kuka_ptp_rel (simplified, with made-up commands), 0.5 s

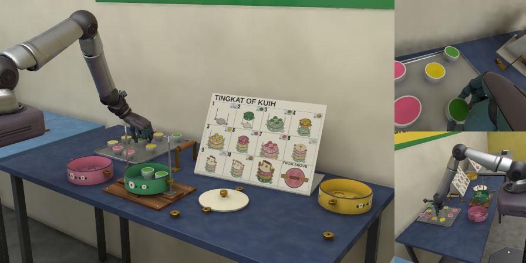R joints 0 70 15 80 89 -40 -35, 672 17 32, 18 10 -98, 50 -86 0, 24, tips 15 19 124, 15 74 125, 6 43 74, -10 40 66, -22 39 60. Torso joints 765. Base. Camera -697 -1315 659, 76 58 -30, 60 -80 -1

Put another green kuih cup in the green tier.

PTP_REL {A1 1.00, A2 -4.03, A3 1.07, A4 2.67, A5 1.75, A6 -0.70, A7 -2.22}
GRIP(7.9)
SET_thumb({thumb_x 1.1, thumb_y 11.1, thumb_z -2.1})
SET_index({index_x 0.8, index_y -11.2, index_z -2.1})
SET_middle({middle_x 0.1, middle_y 0.0, middle_z -5.6})
SET_ring({ring_x 0.1, ring_y -0.1, ring_z -5.7})
SET_little({little_x 1.5, little_y 0.8, little_z -4.2})
